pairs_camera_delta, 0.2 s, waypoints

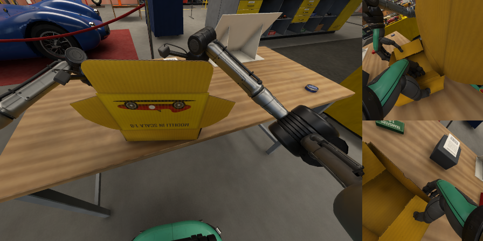R 13 -89 526, -2 88 48, -24 -47 85, 56, tips 16 11 124, 21 80 126, 4 83 125, -12 76 122, -27 78 109. L -176 -4 456, 9 87 49, -99 10 0, 43, tips 15 -19 124, 21 -75 125, 4 -79 125, -13 -80 121, -27 -77 109. Base. Head -9 35. Camera 1191, 4 -65 -76

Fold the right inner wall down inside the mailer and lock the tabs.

R: position x=+0 y=+1 z=+1 rotation rx=+0.1 ry=-0.1 rz=+0.0 grip=-3 thumb thumb_x=-1 thumb_y=+3 thumb_z=+0 index index_x=+0 index_y=-2 index_z=+0 middle middle_x=+0 middle_y=+0 middle_z=+0 ring ring_x=+0 ring_y=+0 ring_z=+0 little little_x=+0 little_y=+0 little_z=+0 | L: position x=+0 y=+0 z=+1 grip=-17 thumb thumb_x=+0 thumb_y=-5 thumb_z=-1 index index_x=+0 index_y=+3 index_z=+0 middle middle_x=+0 middle_y=+4 middle_z=+0 ring ring_x=+1 ring_y=+1 ring_z=+0 little little_x=+0 little_y=+4 little_z=+0 | base forward=+0 left=+0 turn_left=+0.0
